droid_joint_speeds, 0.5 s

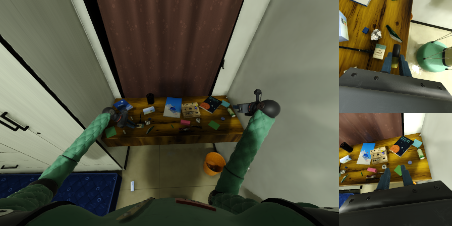R joints 9 -1 29 128 22 -95 -28, 666 -434 359, 73 10 -68, 14 -99 0, 29. L joints 15 37 -24 91 77 -76 -75, 709 288 101, 3 -63 -77, -100 -1 -3, 19. Torso joints 916. Base. Camera 138 2 912, 65 -1 -76, -1 -100 0

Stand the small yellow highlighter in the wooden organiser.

[0.00, 0.00, 0.00, 0.00, 0.00, 0.00, 0.00, 0.73, 0.12, -0.13, -0.21, 0.15, -0.49, 0.23, -0.15, 1.00, -0.001, 0.000, 0.000, 0.000]
